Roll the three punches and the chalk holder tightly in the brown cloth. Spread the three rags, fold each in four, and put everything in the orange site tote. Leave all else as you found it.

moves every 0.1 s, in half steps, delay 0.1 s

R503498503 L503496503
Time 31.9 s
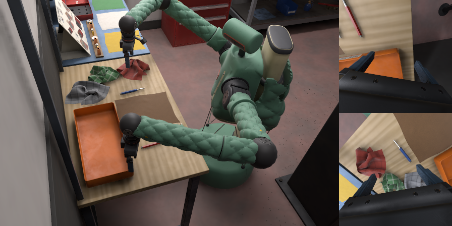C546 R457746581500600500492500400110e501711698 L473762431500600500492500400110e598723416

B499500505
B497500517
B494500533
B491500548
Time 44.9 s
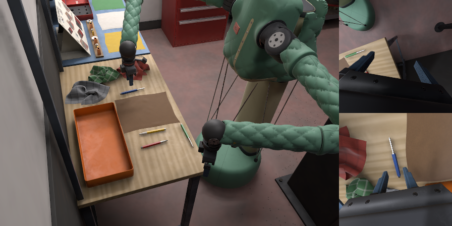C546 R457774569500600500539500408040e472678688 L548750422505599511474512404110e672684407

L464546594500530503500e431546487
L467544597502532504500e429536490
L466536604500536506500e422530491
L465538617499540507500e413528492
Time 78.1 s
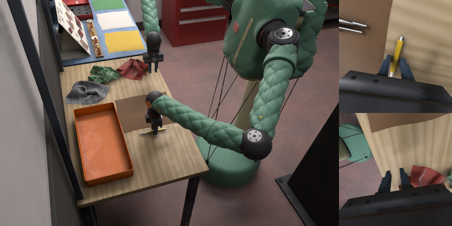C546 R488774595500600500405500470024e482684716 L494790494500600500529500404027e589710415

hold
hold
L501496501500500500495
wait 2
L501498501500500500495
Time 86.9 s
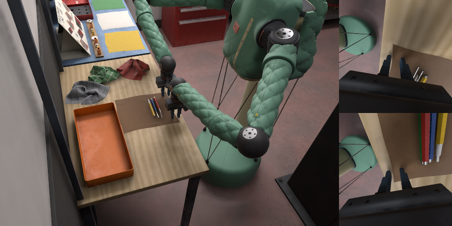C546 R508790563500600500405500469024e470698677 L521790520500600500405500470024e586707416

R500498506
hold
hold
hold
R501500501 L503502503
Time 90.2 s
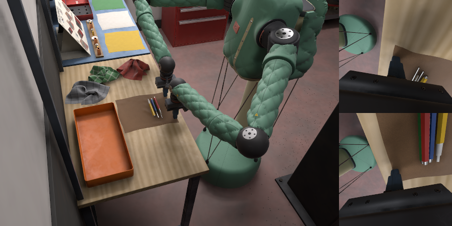C546 R507791563500600500405500469000e470699678 L521791520500600501405500469000e586708416

R501484501500500500500 L500484503
hold
L502496504
R502498504
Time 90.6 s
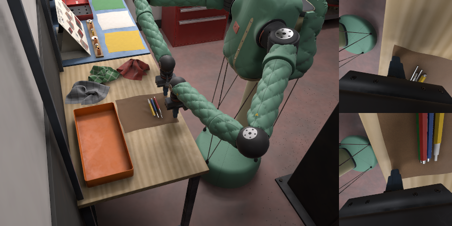C546 R507789563500600500405500469000e470698678 L520789520500600501405500469000e586707416

hold
R500498503500500500540 L501498501500500500540
R496498502500500500540 L499498499500500500540
R490498502500500500540 L494498495500500500540
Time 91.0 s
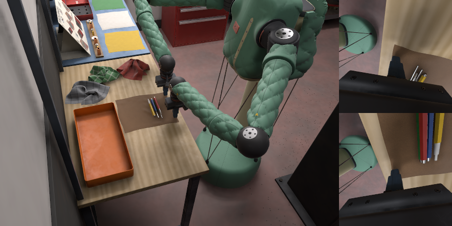C546 R507789563500600500405500469005e470698678 L520789520500600501405500469000e586707416

R483498504500500500536 L488496489499500501540
R479498505 L485498487499500501523
R478498507 L485500487
R482502505 L488502489
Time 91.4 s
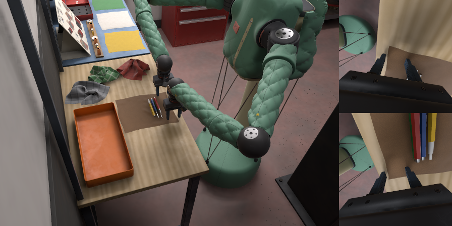C546 R503789564500600500405500469052e470697679 L518789518500600500405500469052e587707416

R489504503 L493502493
R497504503 L499504499
R500502503
hold
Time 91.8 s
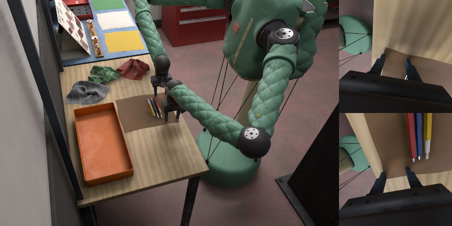C546 R501790564500600500405500469052e471698680 L516790516500600500405500469052e587707416

L500496503
hold
L500498503499502499500
R501502501499500501500 L500504503
R499506501 L500506503
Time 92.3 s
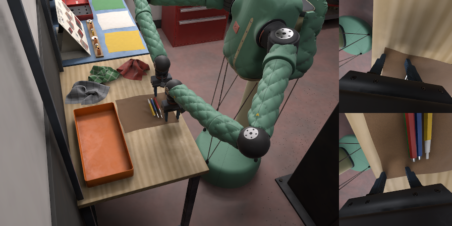C546 R501790564500600500405500469052e471698680 L516790516500600500405500470052e587707416

R500508503 L500506503
R501504501 L501504501
hold
L501502501
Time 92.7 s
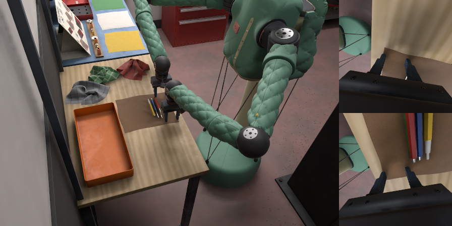C546 R501791564500600500405500469052e471698680 L516791516500600500405500470052e586707416

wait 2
R500502503500500500490 L500502503500500500490
R497502500500500500490 L499502501500500500490
R494502500499502501490 L494500500500500500490
R494502500500500500496 L493500499500500500495
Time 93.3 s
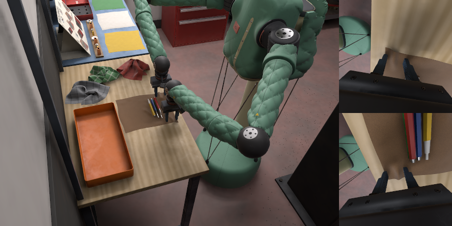C546 R500791564500600500405500469042e471698680 L516791516500600500405500470042e586707416

R494502500500500500500 L494500500
L497500500
hold
hold
hold
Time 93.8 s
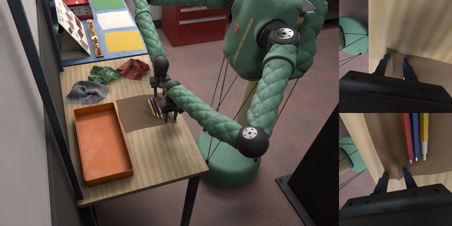C546 R499791563500600500405500470039e471698680 L514791516500600500405500470038e586707416

hold
R500502503500500500490 L500502500500500500490
R497502503500500500490 L497502500500500500490
R494502500499500501490 L496502499499500499490
R494502500500500500497 L493500499
R494502500500500500500 L494502500500500500497
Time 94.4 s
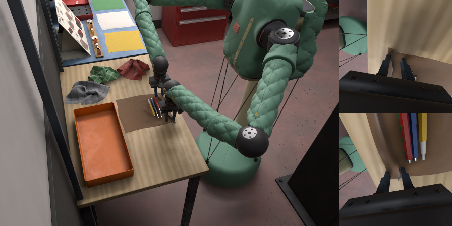C546 R498791563500600499405500470026e471698680 L514791515500600500404500470028e585707417

hold
hold
L501502501
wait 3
R500502503500500500490 L501502501500500500490
R497502503500500500490 L497500500
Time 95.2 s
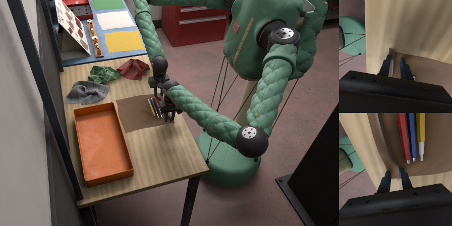C546 R498791563500600500405500470026e471698680 L513791515500600500404500470025e585707417

R494500500500500500490 L496500499
R494502500500500500496 L494502500500500500497
R494502500 L496502502
L499500501
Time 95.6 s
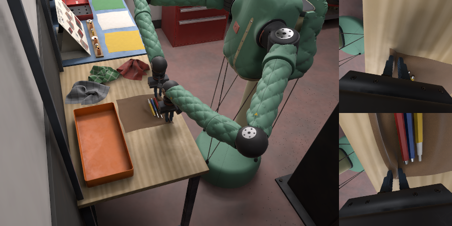C546 R496791563500600500405500470014e471698680 L512791515500600500404500470014e585707417

hold
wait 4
R500502503500500500493 L501502501499500499493
R499500501500500500493 L497502500499500499493
R496500502499500501493 L494500500500498500493
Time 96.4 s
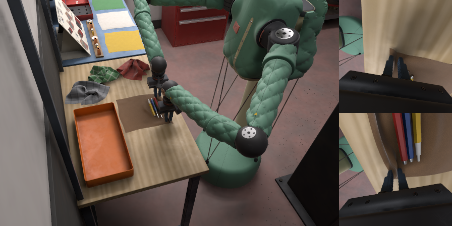C546 R496791562500600500405500469014e471698680 L511791515500600500404500471013e585707417

R494502500499500501495 L494500500
R496504502500500500495 L494502500500500500495
R497504503
hold
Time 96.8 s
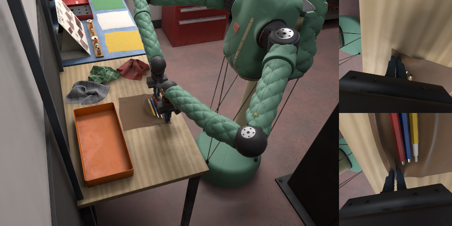C546 R495791562500600500405500469008e471698680 L510791514500600500405500470004e584707417

hold
R500506503
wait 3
R500504503501502499500 L501500501
R499502501501502496500 L501496501501500496500
R497498503504500490500 L499492501504500490500
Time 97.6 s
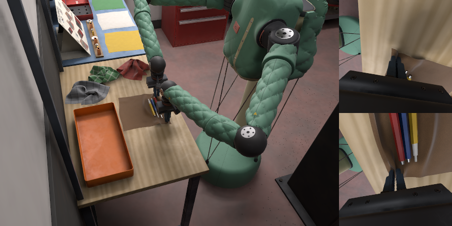C546 R495791562501600500405501470006e471698680 L510791514501600500405500470002e584707417

R496492502505500486500 L499486501505498486500
R496488502508500483500 L499480501505498483500
R496484502507500480500 L497480500506500481500
R496486502507500480500 L494482500507500480500
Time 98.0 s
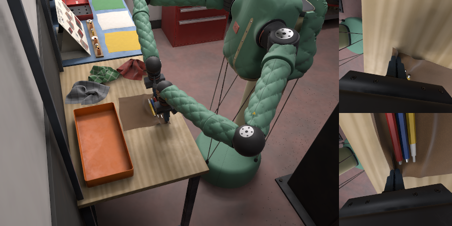C546 R494790562510599503405511470002e471698679 L509789514510599503405510469002e582706418

R494488500506500478500 L493486499506500478500
R493490499506500478500 L493488499506500478500
R490490502506500478500 L493488499507500477500
R492492500507500480500 L491488498506500478500
